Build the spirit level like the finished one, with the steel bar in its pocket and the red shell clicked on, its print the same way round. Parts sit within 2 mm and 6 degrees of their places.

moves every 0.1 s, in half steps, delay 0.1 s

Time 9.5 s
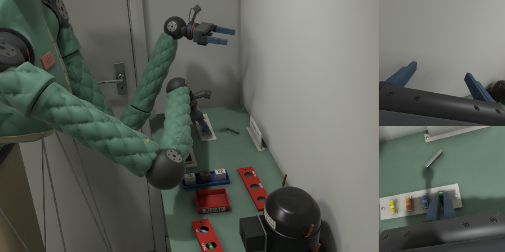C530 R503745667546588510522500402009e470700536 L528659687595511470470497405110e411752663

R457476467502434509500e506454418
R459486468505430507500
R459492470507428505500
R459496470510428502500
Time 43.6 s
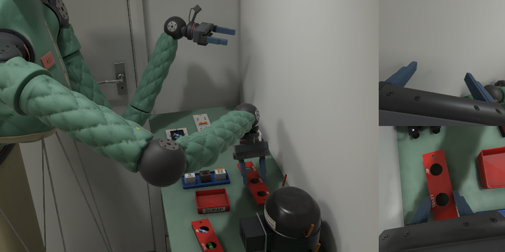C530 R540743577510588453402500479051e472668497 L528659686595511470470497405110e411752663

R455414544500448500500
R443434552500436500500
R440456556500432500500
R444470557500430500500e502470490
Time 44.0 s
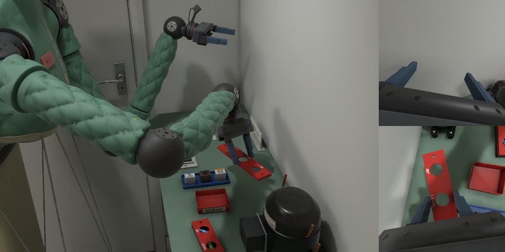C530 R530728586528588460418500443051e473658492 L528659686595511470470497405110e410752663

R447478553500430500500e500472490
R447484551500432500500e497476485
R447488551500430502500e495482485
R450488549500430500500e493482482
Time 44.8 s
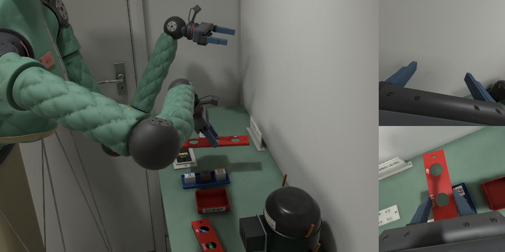C530 R509722608549587504508499400051e471647484 L528659686595511470470497405110e411752663

R450498547502432502500e496478489
R452500548502432500500e499476494
R450500547500430500500
R448502549500430502500
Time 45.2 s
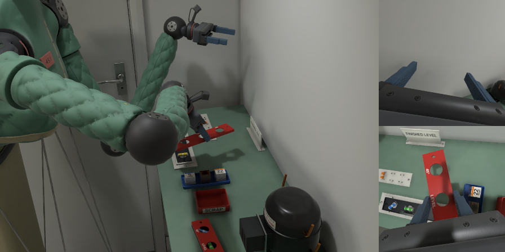C530 R498723618540587527557500418051e470642482 L528659686595511470470497405110e411752663

R447504551500430502500e515470519
R445508551500432500500e521464528
R443508554500430500500e527458538
R440514558500432502500e534462555
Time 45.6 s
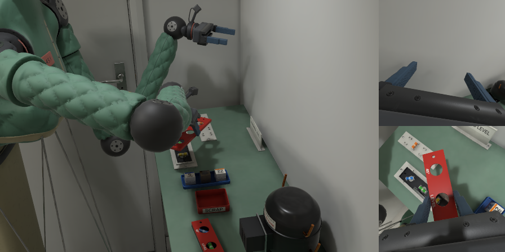C530 R487725628521588544591499458051e472636485 L528659686595511470470497405110e411752663

R435520561500432502500e539466571
R435532563500434500500e542478579
R436546559500442500500e539498583
R453556542500466500500e527524562
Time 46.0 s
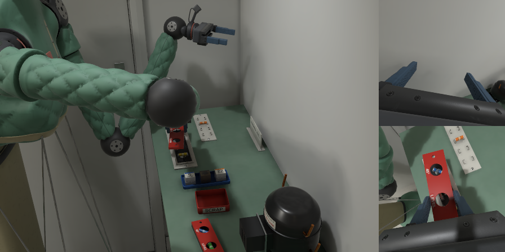C530 R472732642495588548599500511051e482629503 L528659687595511470470497405110e411752663

R473556523500488500500e513542537
R484544509e505538515
R494518501
R496504499
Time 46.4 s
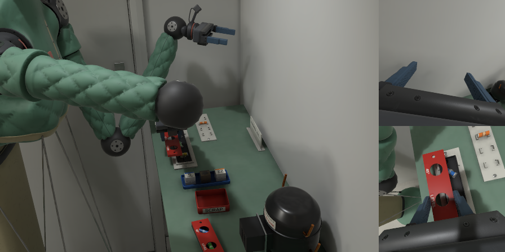C530 R469741646492588548599500516051e484635508 L528659687595511470470497405110e411752663

hold
hold
hold
R514500501
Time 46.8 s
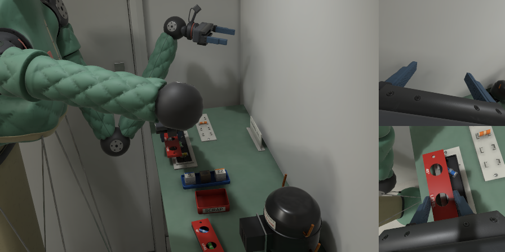C530 R469742646492588548599500516051e484636509 L528659687595511470470497405110e410752663

R528504503
R531506506
R526508505
R516508503
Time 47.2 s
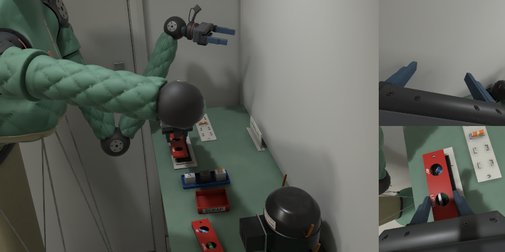C530 R474743647492588548599500516051e484636510 L528659687595511470470497405110e410752663

R506508501e503502507
R500508500
R498508500
R500506500
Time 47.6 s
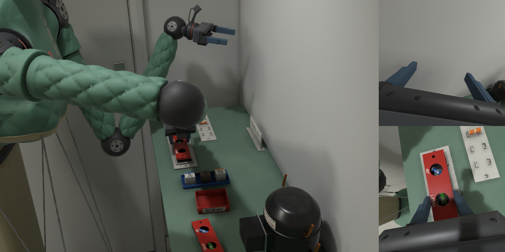C530 R476746647492588548599500516051e485637511 L528659687595511470470497405110e410752663

R502504500
hold
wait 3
R498498500
hold
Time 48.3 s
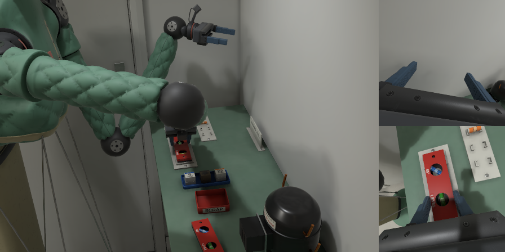C530 R477747647492588548599500516051e485637511 L528659687595511470470497405110e410752663

hold
R496498499
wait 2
R498502500
R498506500
R498510500
R496516499
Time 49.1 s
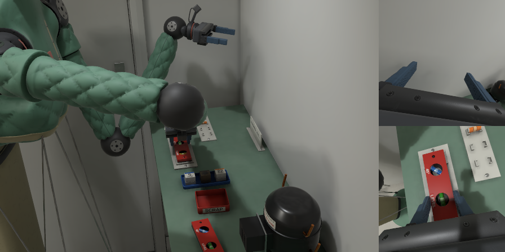C530 R477747647492587548599500516051e485638511 L528659687595511470470497405110e410752663

R496520499
R496524499
R496526499
hold
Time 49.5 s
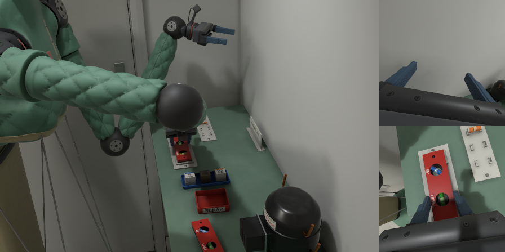C530 R477747647492587548599500516051e484638510 L528659687595511470470497405110e410752663

hold
R498518500
R498512500
R498504500e504496511
R498498500
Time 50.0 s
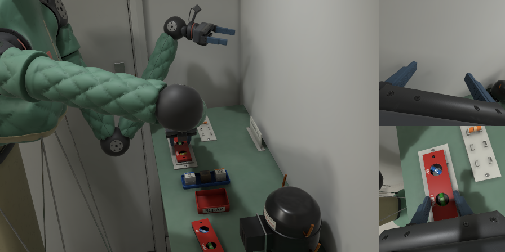C530 R477747647492587548599500516051e484639510 L528659687595511470470497405110e410752663

R496494499
R496492499
hold
R496494501500498500500
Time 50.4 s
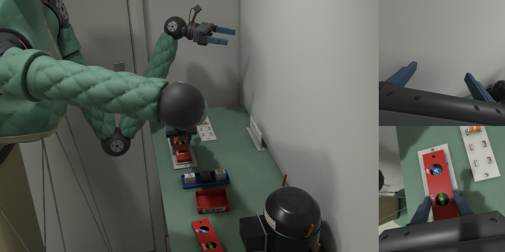C530 R477747647492588548599500516051e485637511 L528659687595511470470497405110e411752663

hold
hold
R496502499
R496504499500500500513
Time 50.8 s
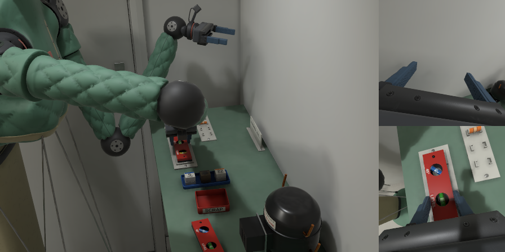C530 R477746647492588548599500517051e485637511 L528659687595511470470497405110e410752663

hold
hold
hold
hold
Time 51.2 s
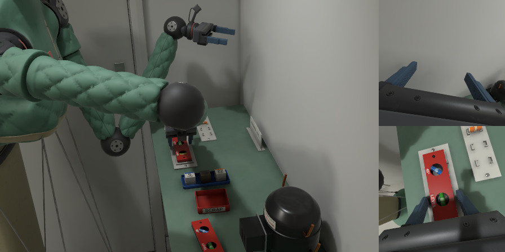C530 R477747647492587548599500516064e485638511 L528659687595511470470497405110e410752663

R498488500
R496472499
R489448494
R478428486e494454478
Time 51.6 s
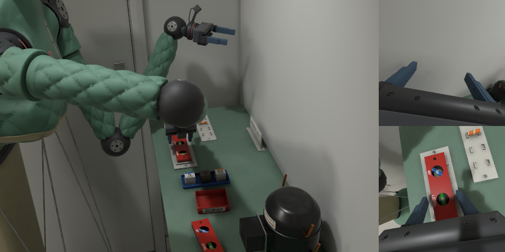C530 R477743647492588548599500517064e485636510 L528659687595511470470497405110e410752663

R464420477e490448469
R453422469e484452458
R451436466e483460462
R457452471
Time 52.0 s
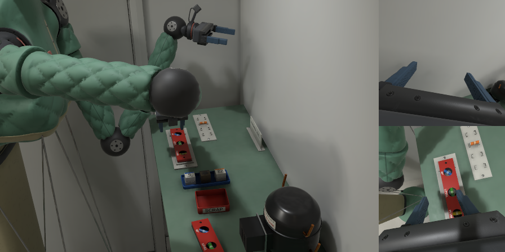C530 R469727641492588548599500516064e482625503 L528659687595511470470497405110e410752663

R474472485
R491492496
hold
hold
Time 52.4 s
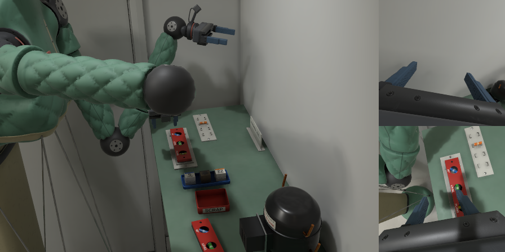C530 R465722638492587548599500517064e480621499 L528659686595511470470497405110e410752663

hold
hold
hold
hold
